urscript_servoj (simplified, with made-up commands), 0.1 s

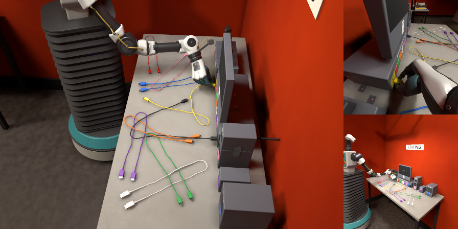R joints 26 19 62 -28 -73 128, 537 -532 38, 54 -22 -81, -44 -90 -5, 1, tips 15 36 124, 16 60 125, 7 45 62, -11 43 56, -22 42 51. Torso joints 366. Base. Camera 17 -1612 1089, 19 65 -73, 96 -28 0
servoj([0.4621, 0.3327, 1.0841, -0.4957, -1.2760, 2.2340])
rq_move(251)
set_thumb([0.015, 0.036, 0.124])
set_index([0.016, 0.060, 0.125])
set_middle([0.007, 0.045, 0.062])
set_ring([-0.011, 0.043, 0.056])
set_little([-0.022, 0.042, 0.051])
set_torso([0.366])
set_base([0.000, 0.000, 0.0000])

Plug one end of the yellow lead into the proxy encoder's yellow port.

servoj([0.4965, 0.3248, 1.0347, -0.5019, -1.2628, 2.2707])
rq_move(255)
set_thumb([0.022, 0.058, 0.116])
set_index([0.020, 0.037, 0.115])
set_little([-0.021, 0.041, 0.052])
set_base([0.000, 0.000, 0.0006])
